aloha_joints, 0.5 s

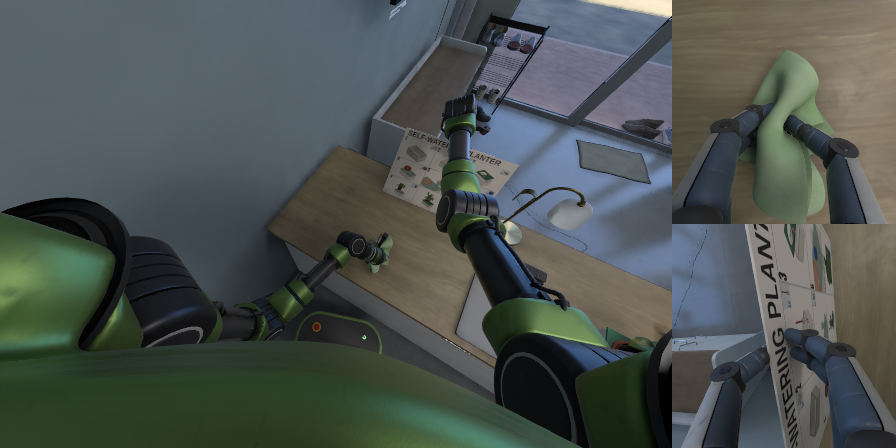R joints 0 53 46 149 59 22, 825 -315 259, 4 -29 -96, -93 34 -14, 3, tips 0 -8 145, 12 9 147, -12 14 146. L joints -34 -3 92 40 -62 70, 457 -92 31, 50 -23 -84, -50 -86 -6, 8, tips 0 8 144, 12 -14 149, -12 -20 144. Torso joints 649. Base. Head 11 62. Camera 97 12 885, 46 9 -88, 19 -98 0
[-0.592, -0.051, 1.611, 0.702, -1.085, 1.224, 0.06, 0.000, 0.008, 0.144, 0.012, -0.014, 0.149, -0.012, -0.020, 0.144, 0.008, 0.932, 0.799, 2.606, 1.022, 0.383, 0.02, 0.000, -0.008, 0.145, 0.012, 0.009, 0.147, -0.012, 0.014, 0.146, 0.649, 0.000, 0.000, 0.000, 0.195, 1.082]

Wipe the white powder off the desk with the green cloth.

[-0.262, -0.184, 1.768, 0.749, -1.154, 1.150, 0.00, 0.000, -0.012, 0.133, 0.012, 0.012, 0.137, -0.012, -0.013, 0.142, 0.006, 0.915, 0.819, 2.596, 1.013, 0.394, 0.00, 0.000, 0.015, 0.131, 0.012, 0.000, 0.144, -0.012, -0.004, 0.139, 0.649, 0.000, 0.000, 0.000, 0.195, 1.082]
